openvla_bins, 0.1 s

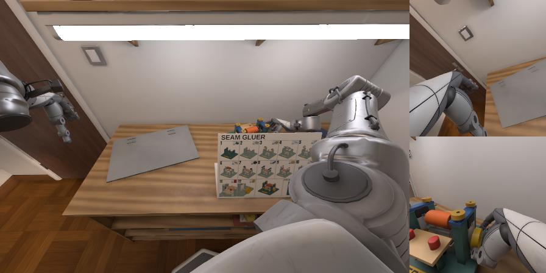R 372 -21 874, -60 62 51, -31 -76 57, 20, tips 16 33 132, 16 90 133, 7 49 68, -11 46 61. L -424 -30 450, 0 72 70, 50 60 -62, 104, tips 9 10 133, 25 -112 135, 6 -113 135, -11 -113 131. Base. Head -30 44. Camera 655, 0 -71 -70

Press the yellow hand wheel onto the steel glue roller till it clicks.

129 127 128 128 128 128 13 128 128 128 128 128 128 128 128 128 128 128 128 128 128 128 128 128 128 255 128 128 128 128 128 128 128 128 128 128 128 128 128 128 128 128 128
